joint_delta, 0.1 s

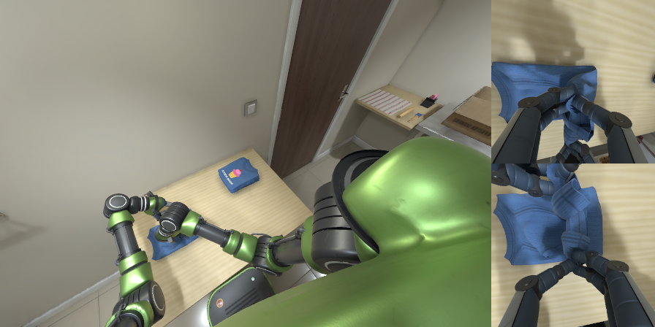R joints -42 8 102 20 -81 129, 435 109 967, 17 -11 -98, 1 -99 11, 0, tips 0 -5 141, 12 7 144, -12 6 144. L joints 3 16 87 56 -101 104, 548 119 967, -7 -26 -96, 5 -97 26, 0, tips 0 6 141, 12 -7 144, -12 -8 144. Torso joints 737. Base. Camera 99 -37 1737, 54 -32 -78, -50 -86 0

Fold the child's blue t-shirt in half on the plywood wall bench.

R486511466495527505500t500520488i500482491m500484492 L523500476511497469501t500479487i500517491m500518491 B500500500
